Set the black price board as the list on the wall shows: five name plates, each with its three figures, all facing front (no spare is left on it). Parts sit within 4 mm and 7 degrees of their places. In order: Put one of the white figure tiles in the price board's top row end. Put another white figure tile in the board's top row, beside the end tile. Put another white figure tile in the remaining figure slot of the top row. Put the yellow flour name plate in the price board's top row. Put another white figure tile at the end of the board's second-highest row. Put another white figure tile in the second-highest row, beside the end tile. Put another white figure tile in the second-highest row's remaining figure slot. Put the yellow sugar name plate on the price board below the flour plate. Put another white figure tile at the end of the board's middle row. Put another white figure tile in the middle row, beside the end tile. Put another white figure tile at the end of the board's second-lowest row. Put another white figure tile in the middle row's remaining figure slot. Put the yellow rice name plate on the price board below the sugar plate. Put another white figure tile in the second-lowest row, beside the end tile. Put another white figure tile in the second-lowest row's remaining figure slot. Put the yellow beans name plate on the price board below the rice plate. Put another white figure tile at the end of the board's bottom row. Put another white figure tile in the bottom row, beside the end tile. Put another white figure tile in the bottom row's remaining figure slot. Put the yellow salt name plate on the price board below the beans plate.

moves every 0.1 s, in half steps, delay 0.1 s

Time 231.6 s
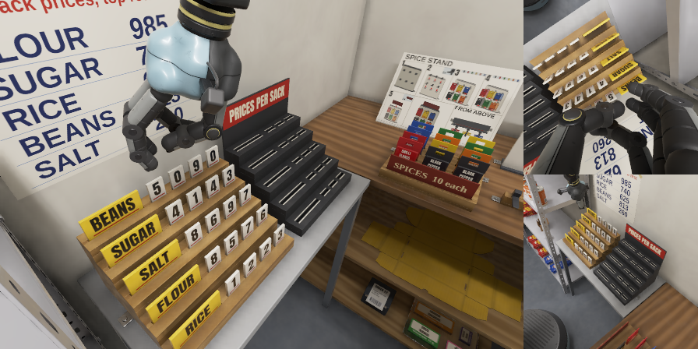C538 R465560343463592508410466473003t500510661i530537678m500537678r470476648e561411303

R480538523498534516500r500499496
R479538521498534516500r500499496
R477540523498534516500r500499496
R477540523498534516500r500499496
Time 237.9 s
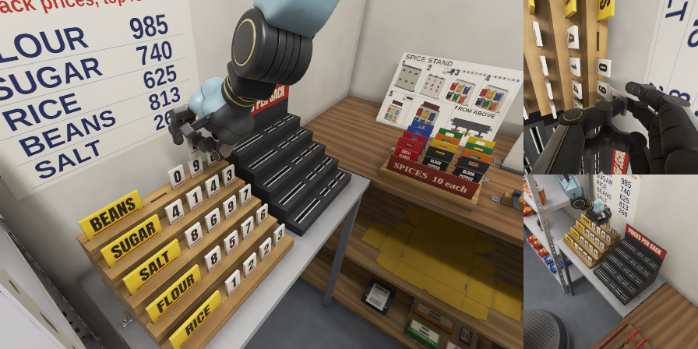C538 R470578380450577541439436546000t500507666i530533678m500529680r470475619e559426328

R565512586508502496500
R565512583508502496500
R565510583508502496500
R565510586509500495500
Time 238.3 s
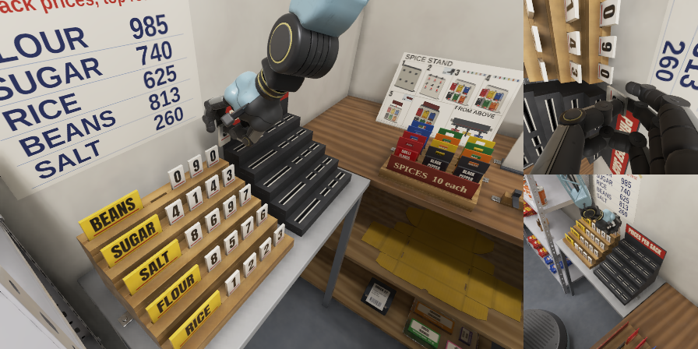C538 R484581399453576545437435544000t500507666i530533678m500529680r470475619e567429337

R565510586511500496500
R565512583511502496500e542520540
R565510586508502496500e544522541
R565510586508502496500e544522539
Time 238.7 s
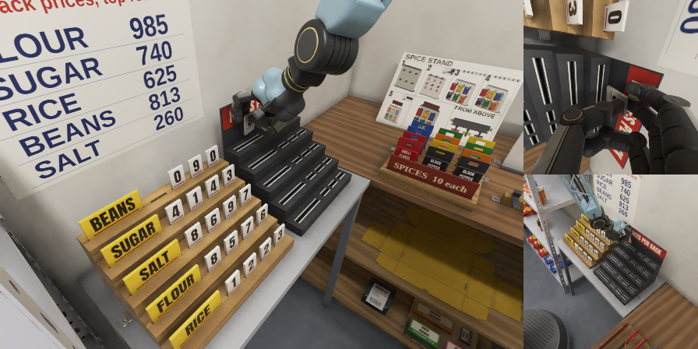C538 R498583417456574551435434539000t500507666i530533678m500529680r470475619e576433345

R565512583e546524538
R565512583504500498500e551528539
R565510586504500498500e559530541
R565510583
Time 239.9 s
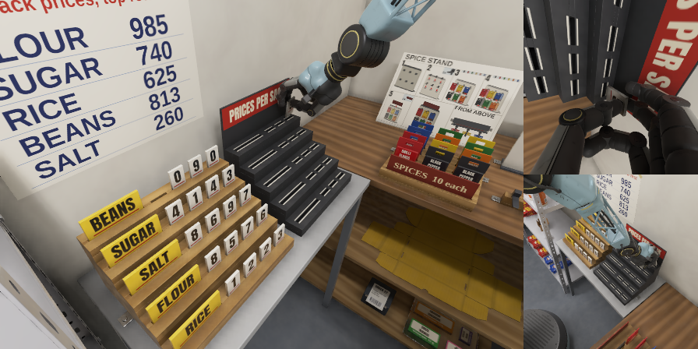C538 R525589452458573554434434537000t500507666i530533678m500529680r470475619e599446361

hold
hold
R503498500496502495500
R503496500493502490500
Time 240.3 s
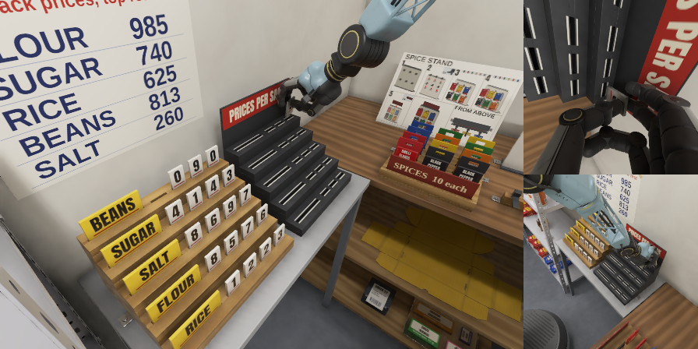C538 R526589452459574554433436538000t500507666i530533678m500529680r470475619e598446360

R497500500495502491500
R497506500
R498510503
R495510504
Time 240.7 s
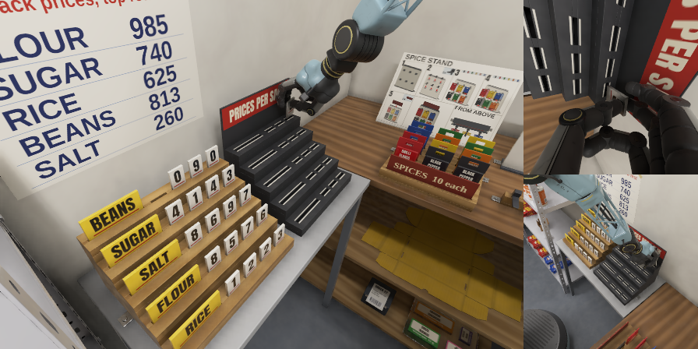C538 R525590453463577552431439540000t500507666i530533678m500529680r470475619e592445359

R493508500
R495506496
R499504494
R498502496
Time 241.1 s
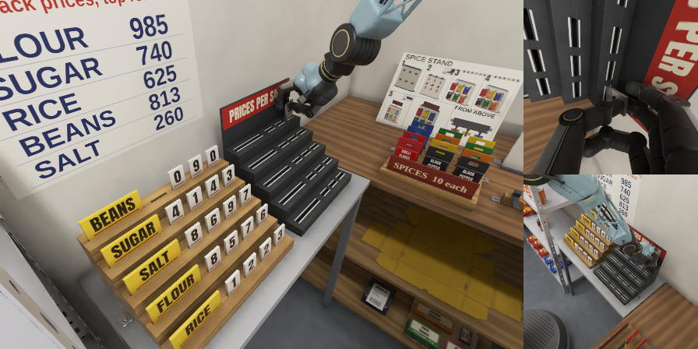C538 R524591452463577552431439540000t500507666i530533678m500529680r470475619e591446360

R500504500494498505500
R502506507487498510500
R509506512485498513500
R505506509486498512500
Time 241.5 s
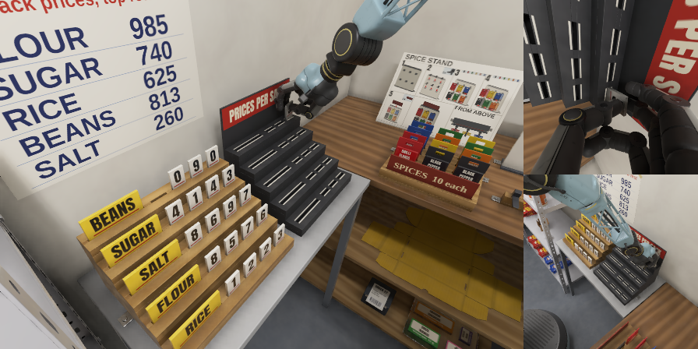C538 R525592453458578546434439544000t500507666i530533678m500529680r470475619e601450364

R504506508487498510500
R504508505490498510500
R504510505492498507500
hold
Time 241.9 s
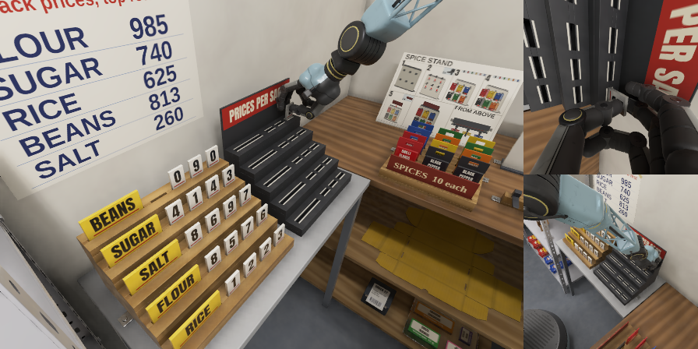C538 R525594454453579540438438548000t500507666i530533678m500529680r470475619e612456368

R499502502
hold
hold
Rt500499499i500504500m500502500
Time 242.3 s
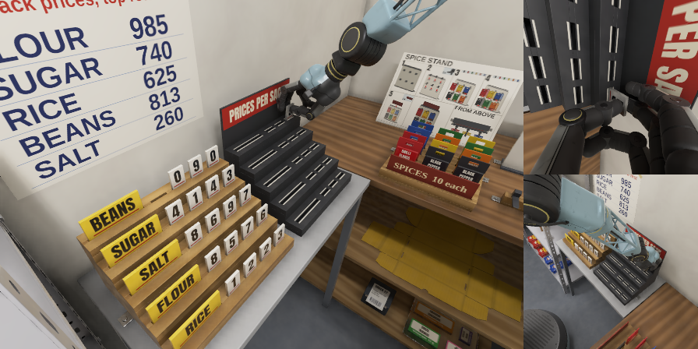C538 R525595455452579539438438548000t500507666i530533678m500529680r470475619e613457368

Rt500503495m500505500
hold
Rt500504495i500505500m500505500
Rt500502499i500506501
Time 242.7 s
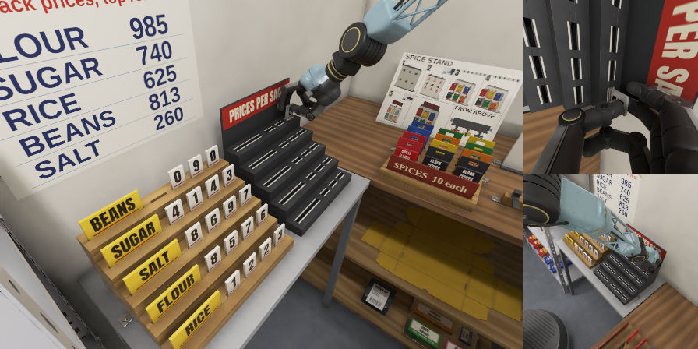C538 R525595454452579539437438548001t500510661i530535678m500534680r470475619e613457368

Rt500500501i500507501m500502500
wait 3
Ri500505500m500499500
hold
Ri500504500
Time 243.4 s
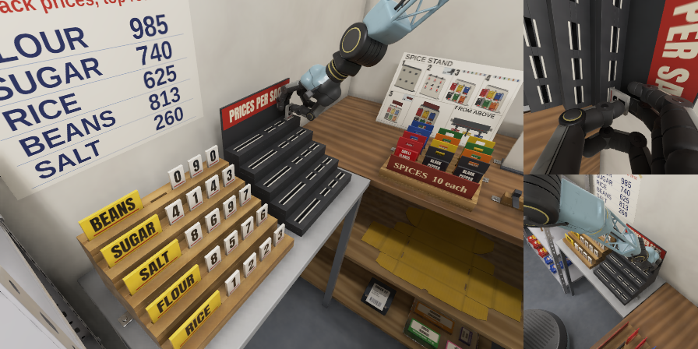C538 R526595454452579539437438548002t500510662i530537678m500535680r470475619e614457368

hold
R497496500i500503500
R497476500
R498456496
R503454480
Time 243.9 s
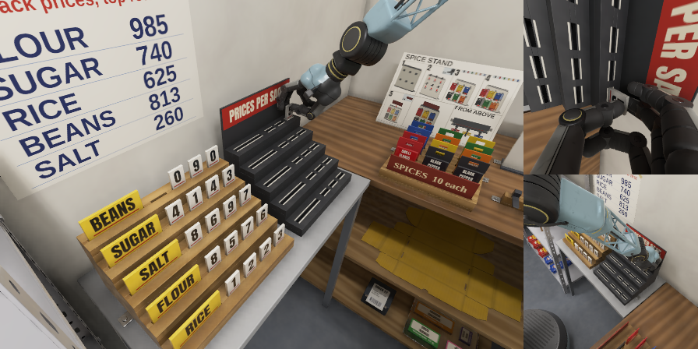C538 R525592454452579539438438548002t500510662i530536678m500535680r470475619e614454367

R503466457
R486486429i500500501m500501499
R467500412i500498500
R453512403m500502499
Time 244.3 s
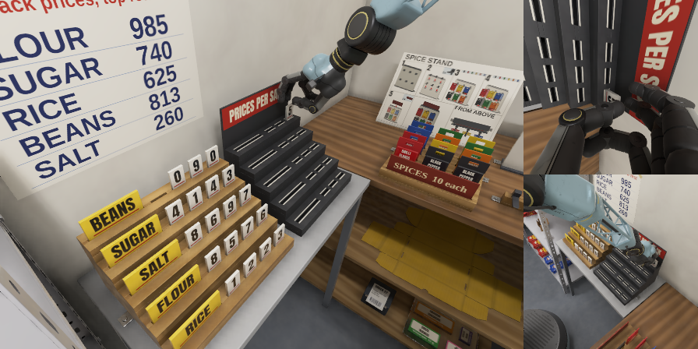C538 R523586441452578539438438548002t500510662i530539679m500535679r470475619e610445361

R451514407m500501499
R451516407m500501499
R449514405499500502500i500499500
R449516405
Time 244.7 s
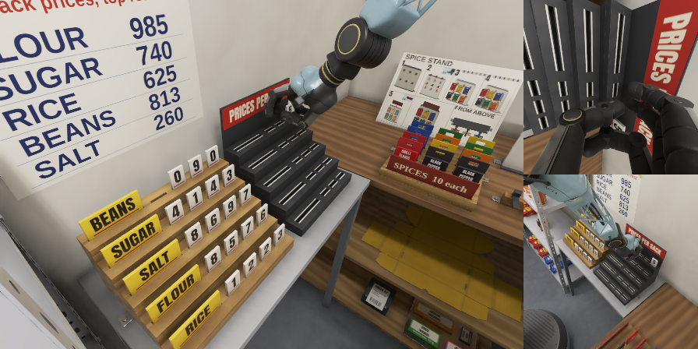C538 R513589423452578540438438548003t500510662i530537678m500536678r470475619e598439356

R448516407e442488480
R448516407e441490482
R449516405499498502500e437492480
R451514407e434494477
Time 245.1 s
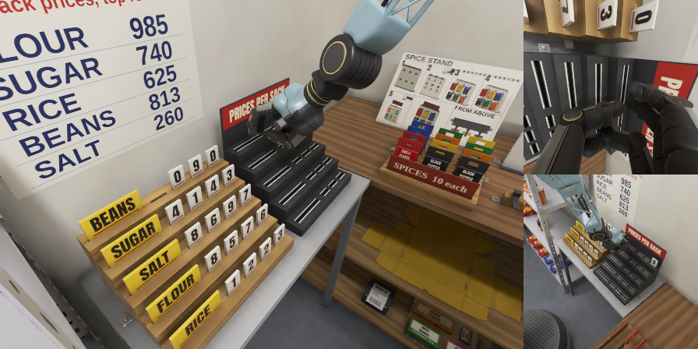C538 R502592403451578539438437548004t500510662i530537678m500536678r470475619e585437352

R449516405e434498477
R450516408502500501500
R451516407
R449516405499500502500
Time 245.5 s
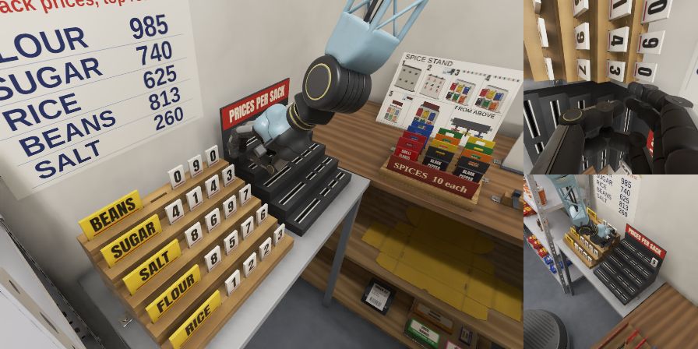C538 R492596383450577539439436547004t500510662i530537678m500536678r470475619e571437347

R448514407
R448516407e434510472
R449516405
R452516405
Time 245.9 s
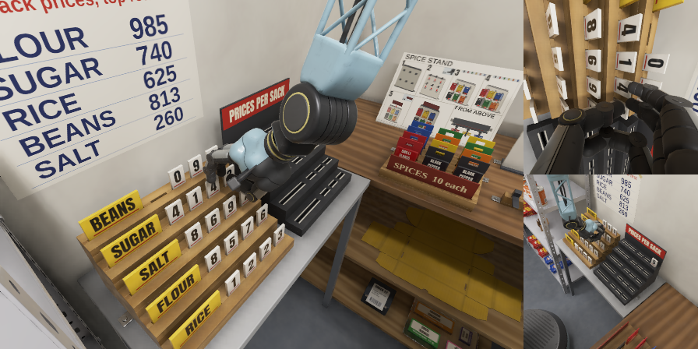C538 R479600361450577539440436548004t500510662i530537678m500536678r470475619e556439340

R451516409
R455518420
R465518438e451520482
R479520461e466522494
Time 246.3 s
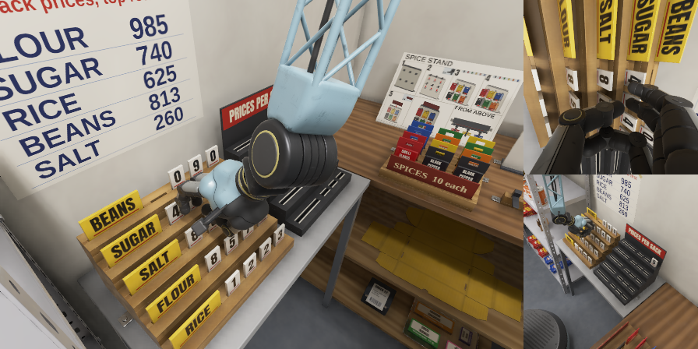C538 R470603344450577539440436548004t500510662i530537678m500536678r470475619e543442333

R492522481e481524505
R496514495e492516507
R500504500e499506504
Re500500500
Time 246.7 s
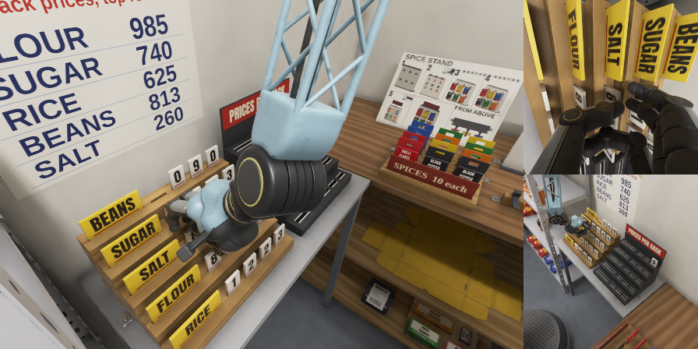C538 R469606342450577539440436548004t500510662i530537678m500536678r470475619e540445334

hold
R500502500
R500510500502500501500
R498518499
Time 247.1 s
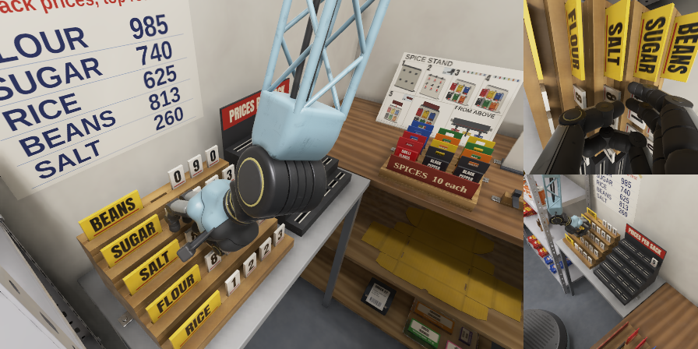C538 R469607341449577539440436548004t500510662i530537678m500536678r470475619e540446334

R498522499
R500520500
R499516502
R496512505
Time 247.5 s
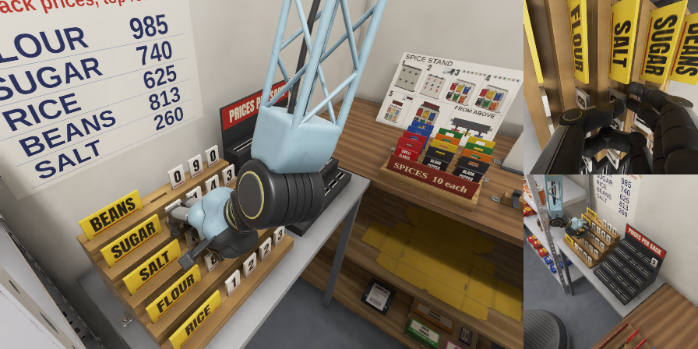C538 R469611341449577539440436547004t500510662i530537678m500536678r470475619e537450336

hold
R499502502
hold
hold
